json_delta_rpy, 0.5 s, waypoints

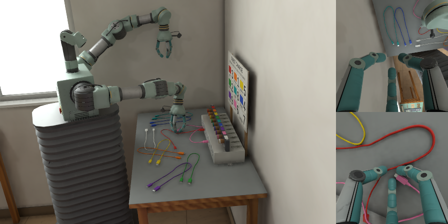R 542 -66 18, -23 -26 -94, 62 70 -35, 22, tips 0 -20 147, 16 9 146, -16 10 146. L 600 178 407, 0 0 -100, 0 -100 0, 30, tips 0 23 147, 20 -11 147, -20 -11 147. Camera -118 -1737 902, 32 86 -39, 93 -37 -7

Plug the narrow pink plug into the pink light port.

{"right": {"position": {"x": 18.1, "y": 19.6, "z": -0.9}, "rotation": {"roll": 0.0, "pitch": 0.2, "yaw": -0.1}, "grip": 0.18, "index": {"index_x": 3.1, "index_y": 2.1, "index_z": 1.1}, "middle": {"middle_x": -2.5, "middle_y": 1.3, "middle_z": 0.9}}, "left": {"position": {"x": 0.3, "y": 0.2, "z": -0.2}, "rotation": {"roll": 0.1, "pitch": 0.0, "yaw": 0.0}, "thumb": {"thumb_x": 0.0, "thumb_y": 0.2, "thumb_z": -0.3}, "index": {"index_x": 0.5, "index_y": -0.5, "index_z": 0.0}, "middle": {"middle_x": -0.3, "middle_y": -0.3, "middle_z": 0.1}}}
